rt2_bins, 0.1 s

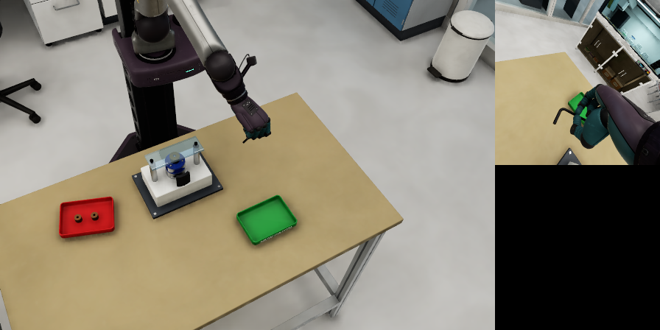R 567 129 193, -3 3 -100, 88 47 -1, 0, tips 18 37 106, 19 52 108, 6 45 62, -10 42 56, -22 42 51. Base. Camera 1347 -325 1255, -52 29 -80, 43 90 5

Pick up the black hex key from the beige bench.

0 124 116 128 129 127 100 255 128 128 128 128 128 128 128 128 128 128 128 128 128 128 128 128 128 128
